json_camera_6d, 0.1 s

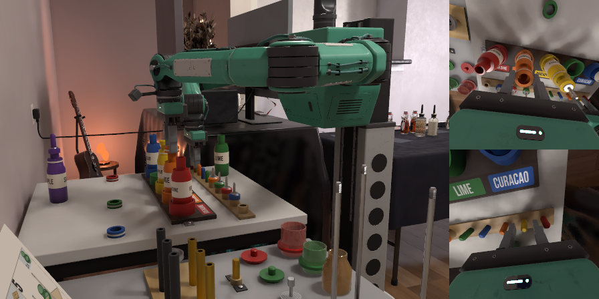R -104 49 1425, 2 98 20, -34 -18 92, 37. L -143 -7 1081, 2 98 20, -34 -18 92, 38. Base. Camera 368, -1 -98 -20
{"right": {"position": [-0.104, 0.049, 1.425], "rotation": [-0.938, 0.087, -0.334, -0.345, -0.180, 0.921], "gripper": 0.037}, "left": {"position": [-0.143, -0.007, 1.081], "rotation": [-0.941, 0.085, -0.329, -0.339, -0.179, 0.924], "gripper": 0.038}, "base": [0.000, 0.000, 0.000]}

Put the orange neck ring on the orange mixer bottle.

{"right": {"position": [-0.104, 0.056, 1.426], "rotation": [-0.938, 0.085, -0.336, -0.346, -0.180, 0.921], "gripper": 0.037}, "left": {"position": [-0.142, 0.009, 1.084], "rotation": [-0.941, 0.084, -0.329, -0.339, -0.179, 0.924], "gripper": 0.029}, "base": [0.000, 0.000, 0.000]}
